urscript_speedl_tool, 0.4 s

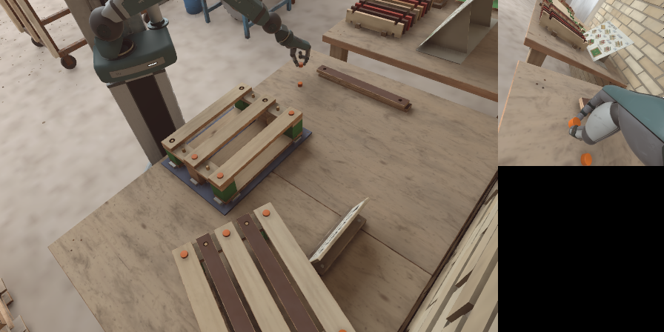R 124 828 1217, 1 100 0, 100 -1 9, 5, tips 16 34 124, 15 62 125, 7 45 63. Base. Camera 1738, -9 77 63, 99 12 0

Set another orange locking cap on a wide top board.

speedl(in_tool([-0.006, -0.011, -0.009, 0.00, 0.00, 0.01]), a=5)
rq_move(255)
set_thumb([0.000, 0.000, 0.000])
set_index([0.000, 0.000, 0.000])
set_middle([0.000, 0.000, 0.000])
set_base([0.000, 0.000, 0.000])
